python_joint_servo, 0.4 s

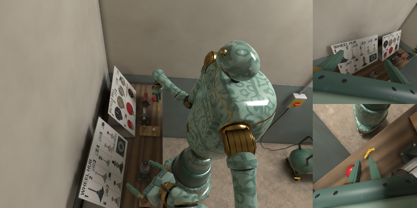R joints 11 -8 41 101 56 -153 47, 292 -372 67, -11 19 -97, 42 90 13, 22. L joints -17 56 39 131 -105 73 -40, 385 333 433, 68 -58 -44, -65 -76 0, 110. Torso joints 509. Base. Camera 383 608 1177, -5 -64 -76, -100 -1 8
right.servo_j([0.187, -0.132, 0.720, 1.756, 0.984, -2.669, 0.815])
right.gripper.move(0.022)
left.servo_j([-0.305, 0.972, 0.678, 2.291, -1.838, 1.268, -0.704])
left.gripper.move(0.110)
torso.move(0.509)
base.move(0.000, 0.000, 0.000)

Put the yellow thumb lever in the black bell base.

right.servo_j([0.547, -0.146, 1.218, 1.475, 0.785, -2.826, 1.093])
